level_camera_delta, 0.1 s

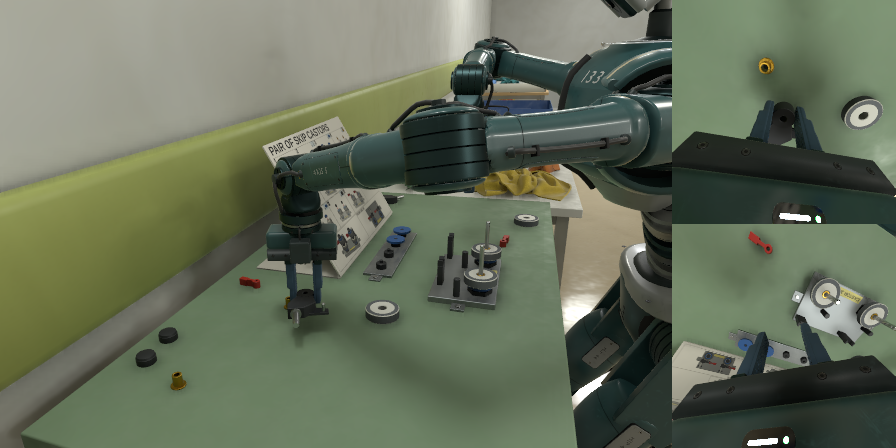R 254 281 1008, -3 100 -1, 26 -1 -97, 46. L -67 392 749, -1 100 0, 100 1 -3, 29. Base. Camera 1290, -1 34 94, 100 4 0

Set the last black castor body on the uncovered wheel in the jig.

R479494553501495501497 L530490514500519499471 B500500500
